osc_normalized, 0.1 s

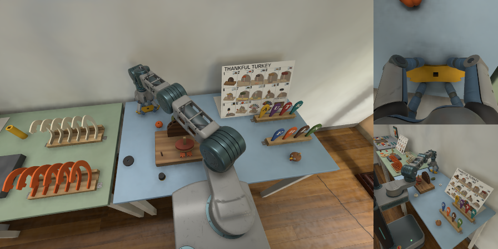R 696 315 19, 4 2 -100, 55 84 4, 77, tips 0 -48 157, 48 0 157, 0 47 157, -48 0 157. Base. Head -7 54. Camera 12 154 742, 58 -8 -81, -13 -99 0

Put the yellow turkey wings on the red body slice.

[0.000, 0.000, 0.000, 0.000, 0.000, 0.000, 0.19, 0.000, 0.021, 0.000, -0.017, 0.000, 0.000, 0.000, -0.024, 0.000, 0.017, 0.000, 0.000, 0.000, 0.000, 0.000, 0.000, 0.000]
